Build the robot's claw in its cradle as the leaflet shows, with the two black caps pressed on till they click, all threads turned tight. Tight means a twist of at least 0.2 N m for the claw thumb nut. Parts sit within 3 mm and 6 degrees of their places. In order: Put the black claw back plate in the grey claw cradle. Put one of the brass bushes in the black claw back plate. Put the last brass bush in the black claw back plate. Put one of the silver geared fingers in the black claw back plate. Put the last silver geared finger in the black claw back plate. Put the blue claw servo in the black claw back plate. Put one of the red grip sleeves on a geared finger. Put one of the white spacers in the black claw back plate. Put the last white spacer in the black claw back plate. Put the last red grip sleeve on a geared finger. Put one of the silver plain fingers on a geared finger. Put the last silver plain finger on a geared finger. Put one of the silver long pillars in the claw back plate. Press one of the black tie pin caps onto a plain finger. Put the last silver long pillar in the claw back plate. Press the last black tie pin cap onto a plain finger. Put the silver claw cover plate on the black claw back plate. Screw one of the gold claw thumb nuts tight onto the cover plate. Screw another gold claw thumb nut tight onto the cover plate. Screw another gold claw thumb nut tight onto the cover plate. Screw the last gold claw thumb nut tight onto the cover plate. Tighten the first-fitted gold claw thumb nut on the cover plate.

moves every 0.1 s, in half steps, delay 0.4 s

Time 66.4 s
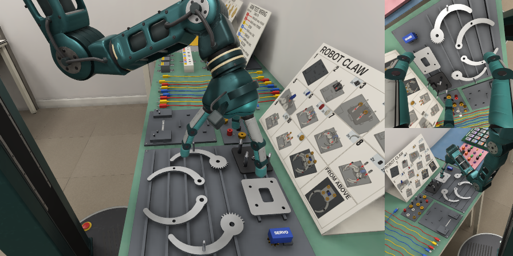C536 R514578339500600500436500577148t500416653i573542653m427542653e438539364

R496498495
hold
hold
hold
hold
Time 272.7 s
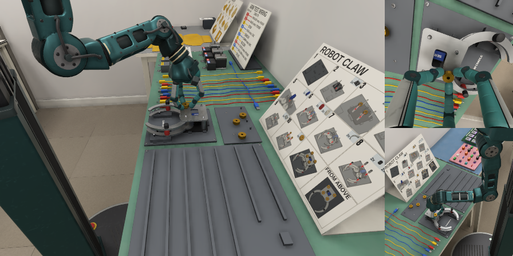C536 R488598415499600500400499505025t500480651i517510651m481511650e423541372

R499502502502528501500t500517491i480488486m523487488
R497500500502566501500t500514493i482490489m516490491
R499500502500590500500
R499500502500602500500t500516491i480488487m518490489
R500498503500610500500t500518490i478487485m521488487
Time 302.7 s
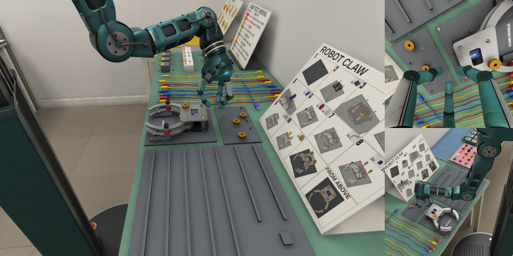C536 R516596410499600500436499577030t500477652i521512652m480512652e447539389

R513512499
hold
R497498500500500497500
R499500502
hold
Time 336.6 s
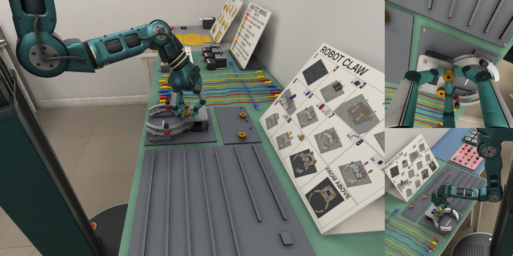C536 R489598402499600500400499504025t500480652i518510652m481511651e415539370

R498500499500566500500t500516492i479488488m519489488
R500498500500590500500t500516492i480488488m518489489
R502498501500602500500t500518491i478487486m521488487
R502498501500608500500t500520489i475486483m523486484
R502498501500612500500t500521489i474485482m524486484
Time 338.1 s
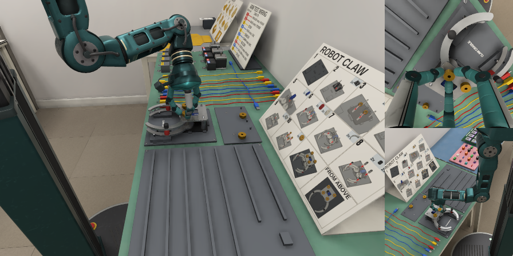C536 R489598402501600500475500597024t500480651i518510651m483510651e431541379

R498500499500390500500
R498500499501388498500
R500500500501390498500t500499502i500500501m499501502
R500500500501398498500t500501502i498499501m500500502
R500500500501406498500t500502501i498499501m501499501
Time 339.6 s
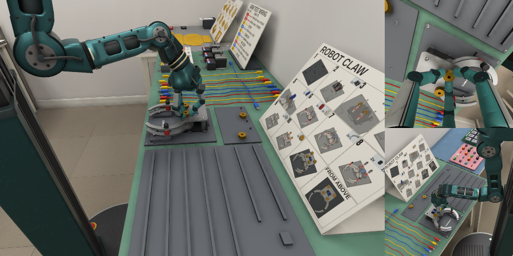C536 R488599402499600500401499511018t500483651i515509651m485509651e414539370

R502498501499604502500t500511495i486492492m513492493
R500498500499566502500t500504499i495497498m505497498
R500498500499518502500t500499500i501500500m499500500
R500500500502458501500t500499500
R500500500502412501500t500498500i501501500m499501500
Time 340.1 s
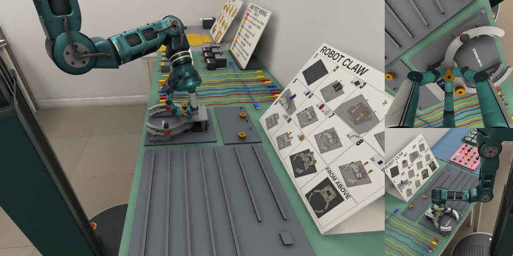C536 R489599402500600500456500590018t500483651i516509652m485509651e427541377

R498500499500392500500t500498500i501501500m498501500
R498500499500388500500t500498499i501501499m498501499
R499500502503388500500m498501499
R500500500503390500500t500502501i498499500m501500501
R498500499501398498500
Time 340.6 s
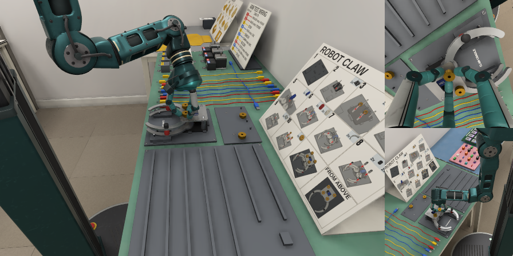C536 R489599402499600500438499578024t500480652i518510652m483510652e427541377

R499500502501406498500t500503501
R499500504502430497500t500501500i499500500m501500500
R500500503502466497500t500508496i492495496m509495496
R501500498503510500500t500514492i483490490m516490490
R501500498502552501500t500511494i486492492m512493493
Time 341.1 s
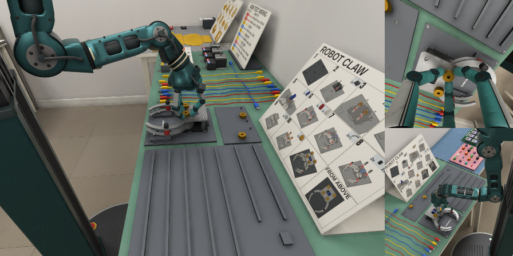C536 R488599402498600499400498493024t500480653i517510652m482510652e414539370

R501498498499580502500t500509496i488493494m510494495
R501498498500598500500t500512495i485491492m513492493
R500498500498608499500t500515492i481489488m518490489
R502498501498612499500t500517491i479488486m520489487
R502498501498612499500
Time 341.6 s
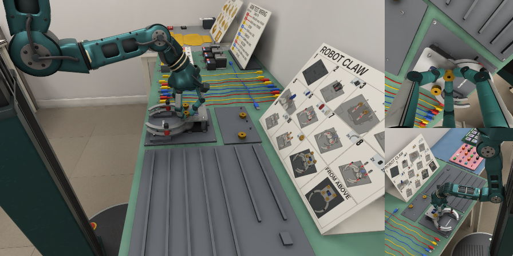C536 R488599402499600500400499493019t500482651i516509651m485509651e412539370

R502498501500612500500
R502498501499604502500t500513494i484491491m515491491
R502496501499566502500t500504498i494497497m505497497
R500498500499516502500t500499500i501500500m499500500
R500498500502458501500t500499500m499501500
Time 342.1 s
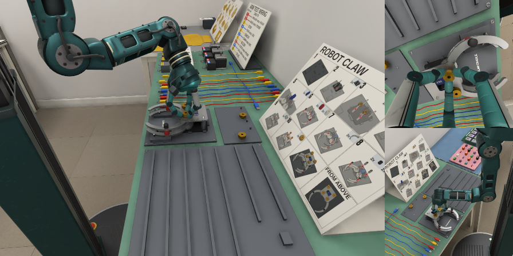C536 R489599402500600500439500579018t500482651i515509651m485508651e424541374

R499498502502414501500t500499500i501501500m499501500
R498500499502392501500t500498500i501501500m498501500
R498500499500388500500
R498500499501388498500
R500500500503390500500t500502501i499500501m500500502
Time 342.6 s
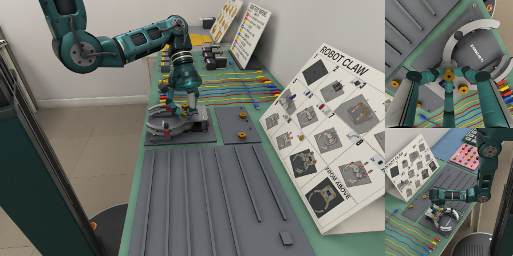C536 R489599402499600500454500589023t500480652i518510652m484509651e430541378

R500500500503398500500t500503501i497498501m501499502
R499500502501408498500m502499501
R498500503501432498500t500506497i493496496m507496496
R499500504501466498500t500511495i487493493m512493493
Rt500508496i491495495m507496496
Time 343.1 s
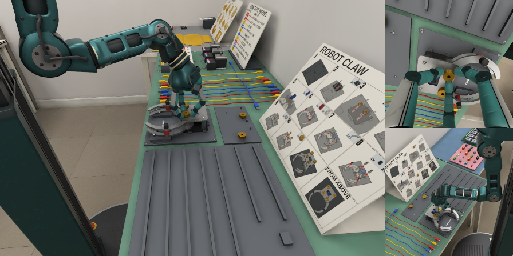C536 R489599402498600499400498508025t500480652i518511652m482510652e416540370

hold
Rt500509496i489493494m509495496
R501498498502518501500t500512494i485491491m512493493
R501500496502552501500i484491491m513492493
R501500498500580500500t500510495i487493493m511494494
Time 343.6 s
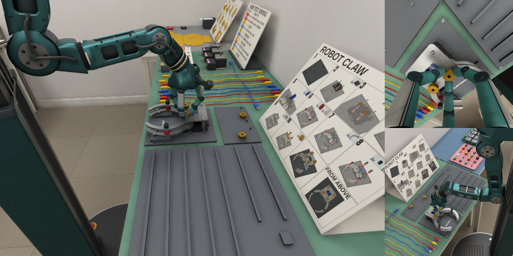C536 R488599402499600499405499469020t500482652i516509652m485509651e412539371

R500498500498598499500i489493495m510494495
R501498498498606499500t500511494i487492492m512493493
R503498500498612499500t500514493i484490490m515491491
R502498501499612502500t500511495i487492493m512493493
R502498501499612502500t500503499i496497498m504498498
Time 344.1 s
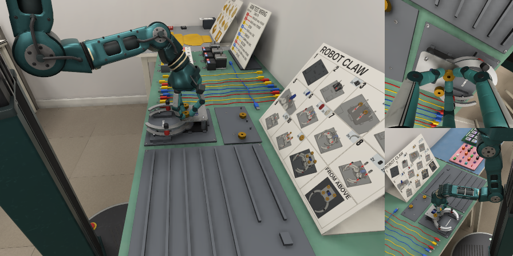C536 R488599402499600500400499510019t500482652i516509651m485509651e414539370

R500498500499604502500t500499500i501500500m499500500
R500498500497566500500t500498500i501501500m499501500
R500498500499526502500t500498500i501501500m498501500
Rt500498500i501501500m498501500
Rt500498500i502501500m498501500
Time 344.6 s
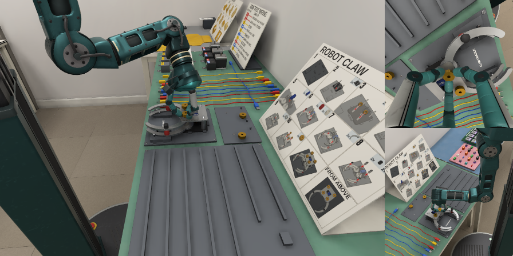C536 R489599402500600500455500589020t500481652i516509652m485509651e427541376

R500500500500492500500
R502502501500454500500t500498500m498501500
R499502502502416501500i501501500m498501501
R498500499502396501500m498501501
R498498499501392498500
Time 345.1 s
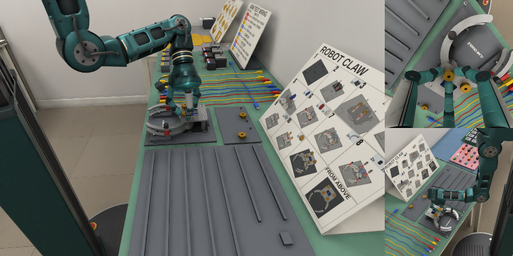C536 R488598402499600500474500597027t500478652i519511652m482510651e431541380

R498500499501390498500
R498500499501392498500
R500500500503400500500i501500500
R500500500503408500500
R503498500502432497500t500504500i496498500m504498500
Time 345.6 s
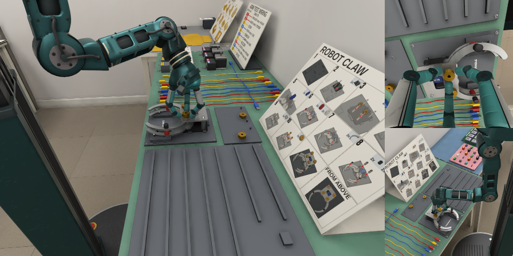C536 R488599402499600500413499549030t500476652i520512652m480512652e422541373

R503498500502466497500
Rt500504500m504498500
Rt500504500i499499500m504498500
R501500498500514500500t500501500i498499499m503498499
R501500498500540500500t500508496i488493494m512493493
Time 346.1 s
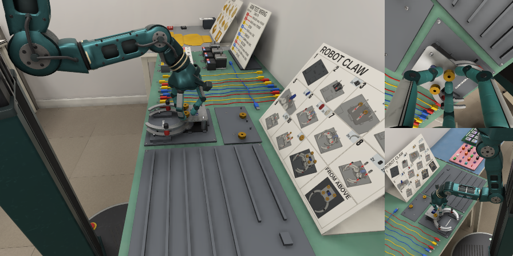C536 R489599402499600500403499474027t500478652i519511652m481511652e412539371

R500500500500558500500t500516492i478487487m522487486
R500500500500566500500t500518490i477486485m524486484
R500500500500566500500t500514492i480489488m520488487
R500498500500566500500t500515492i479488487m521487486
R500498500500566500500t500514493i481489489m520488488
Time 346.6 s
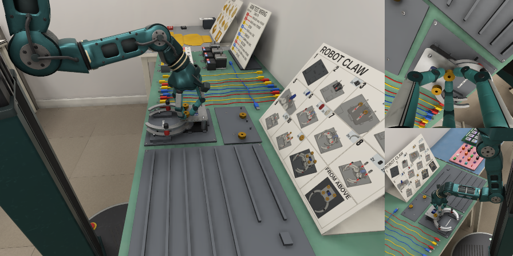C536 R489599402499600501400499490020t500482652i516509652m484509652e412539370

R502498501500566500500t500513494i482490490m519489489
R502498501499552502500
R502498501499526502500t500514493i480489488m520488488
Rt500516491i478487486m523487485
R500498500500500500500t500515492i479488487m521487487
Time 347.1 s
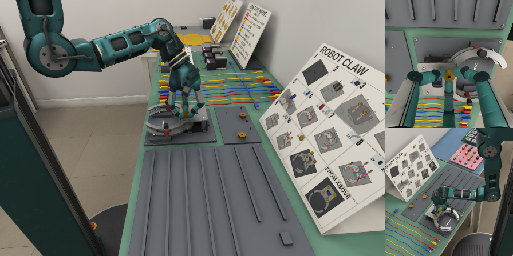C536 R489599402500600501412500548019t500483651i516509651m485509652e419540371

Rt500513493i482489489m518489489
Rm518489489
Rm518489489
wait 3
Rt500507497i490494495m510494495
Rt500501500i499500500m501500500
Rt500499500i501500500m499500500
Rt500499500i501501500m499501500
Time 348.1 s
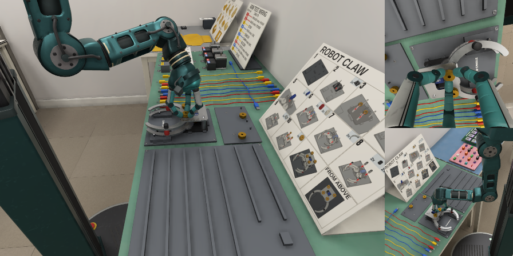C536 R489599402500600501422499563020t500482651i517510652m484509652e422541373

Rt500498499i501501499m499501499
Rt500498499i502501499m498501499
hold
Rt500499500
Rt500498501i501501501m498501501
Rt500497501
Ri501501501
Rt500498501
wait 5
R500500500500464500500
R500500500500430500500
R498500499500414500500
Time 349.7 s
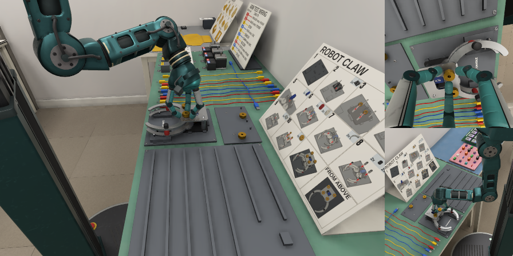C536 R489598402500600501422499563031t500476652i521512652m480512652e422541373

R498500499501414498500
R498500499501414498500
R500500500501418498500t500503500i498499500m502499500
R503500500500448497500t500505500i496498500m504498500
R503500500500480497500t500505500
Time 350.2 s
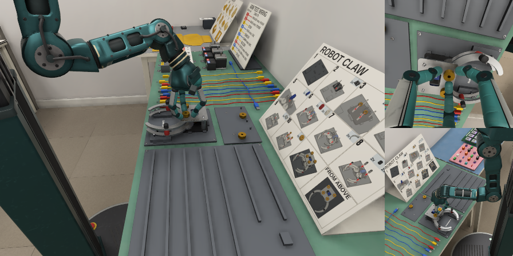C536 R489599402499600500402499519031t500476652i521512652m480512652e417540370

Rt500505500i496498500m504498500
R498500499500504500500t500502500i498499500m501500500
R498500499500526500500t500506497i492495496m508495496
R500500500500550500500t500514492i481489488m519489488
R500500500500562500500t500521488i474485482m527484482
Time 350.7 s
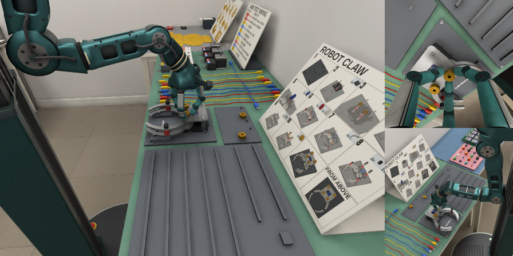C536 R489599402500600500404500473024t500481652i518510652m482510653e411539371

R500500500500564500500t500521488i474485482m527485481
R500498500500564500500m526485482
R500498500500564500500
R502498501500564500500
R502498501500564500500
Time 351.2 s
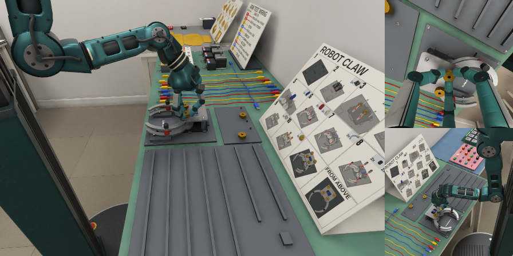C536 R489599402500600500400500508018t500483651i515509651m485509651e414539369

R502498501500564500500
R500498500500564500500
R500498500499564502500
R500498500499560502500
R500498500500538500500
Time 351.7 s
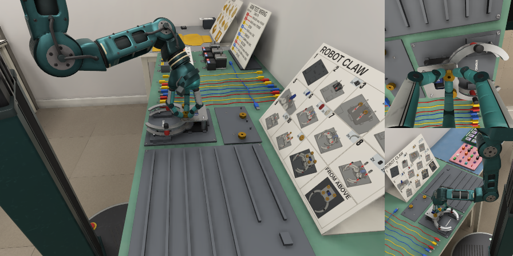C536 R489599402500600500421500561018t500483651i515509651m485509651e421540372

hold
hold
hold
hold
Rt500510495i486492492m514492492
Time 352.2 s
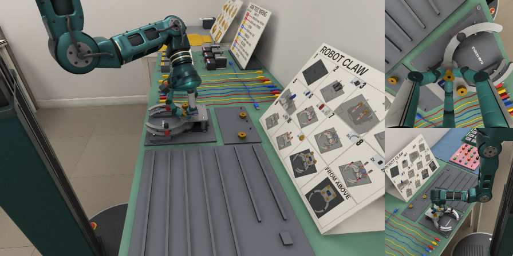C536 R489599402501600500456500590018t500484651i515509651m485509651e428541377

Rt500499500i499500500m501500500
Ri501500500m499500500
Rt500499500i501501500m499501500
Rt500499500i501501500m499501500
Rt500498500i501501500m498501500
Ri501501499
R500500500
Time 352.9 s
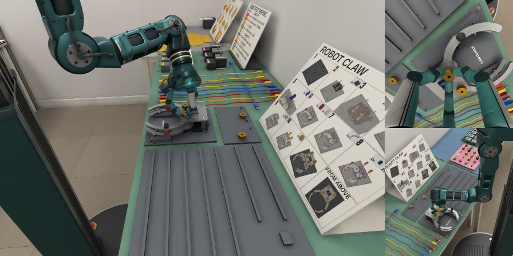C536 R489599402500600500456500590021t500482652i517510652m483510652e428541377

Rt500499500i501501500
Rt500498500i502501501m499501500
Rt500497500
Rt500497501
Ri501501501m499501501
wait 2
R500500500500462500500
R500500500500422500500
R498500499500402500500
R498500499500402500500
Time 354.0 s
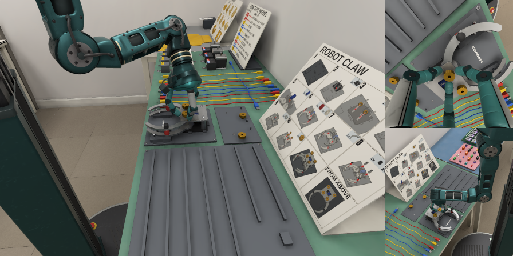C536 R489599402500600500456500590032t500476652i521512653m479512653e428541378

R500500500500402500500
R502498501501408498500t500503500i497498500m503498500
R503498500501440498500t500505500i495497500m505497500
Rt500505500m505497500
Rt500505500i495497500m505497500
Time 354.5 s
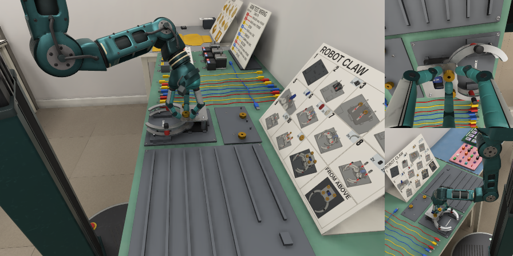C536 R488599402499600500412500547032t500476653i521512653m479512653e420540371

Rt500502499i496498498m505497498
R500500500500520500500t500508496i488493493m513493493
R500500500500538500500t500510494i485491491m516491490
R500500500500546500500t500510495i486492492
R500500500500546500500t500513494i483490490m519489489
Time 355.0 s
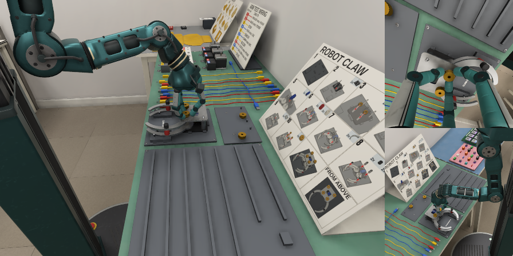C536 R489598402500600500400500504022t500481653i517510653m483510654e414539370

R500498500500530500500t500517492i478487486m524486485
Rt500519490i475486483m527484481
Rt500520489i474485482m529483480
hold
hold
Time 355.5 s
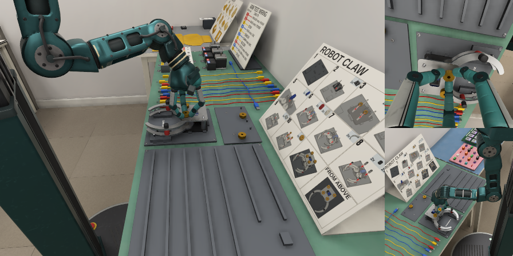C536 R488599402500600500406500533019t500482651i515509652m484510653e418540370

Rm528483480
R502498501
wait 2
Rt500510495i486492492m515491491
Rt500500501i499500500m501500500
Rt500499500i501500500m499500500
R502498501t500498500i501501500m499501500
Rt500498499i501500499m499501499
Rt500498499i501501499m498501499
Rt500498500i501501499m498501500
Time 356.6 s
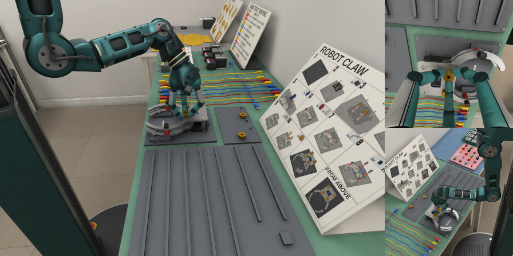C536 R488599402500600500407500538020t500482652i515509652m483510653e418540371

hold
hold
Rt500499500i501501500m499501500
Rt500498501i502501501
hold
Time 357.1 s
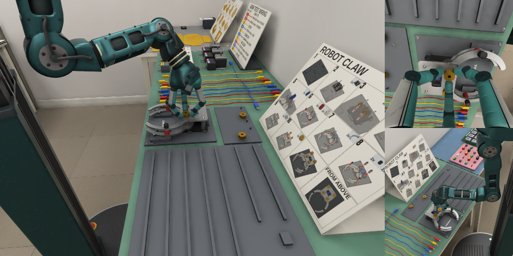C536 R489598402500600500407500538027t500479651i519511652m480511652e419540371

Rt500498501
hold
hold
R498502499
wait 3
R500500500500464500500
R500500500500428500500
R498500499500414500500
R500498500501416498500t500503500i498499500m502499500
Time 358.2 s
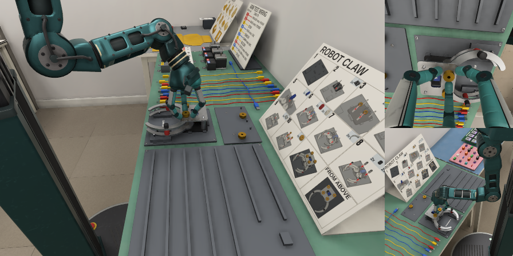C536 R489599402500600500407500538031t500476653i520512652m479512652e418540371

R500498500501444498500t500505500i496498500m504498500
Rt500505500i496497500
R502500501500496500500t500505500i496497500m504497500
Rt500504498i496498498m504498498
Rt500513494i484491491m516491491
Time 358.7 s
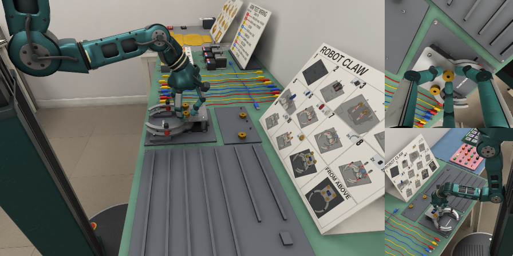C536 R488599402500600500403500477029t500478653i520511653m480512652e412539370

Rt500521488i473485482m526485482
Rt500522487i472484480m528484480
R500500500500502500500t500522487i472484480m528484480
R498498499500524500500t500523487i471483479m529483479
R498498499500548500500i470483478m530483478
R498498499500560500500
R500498500500564500500t500523487
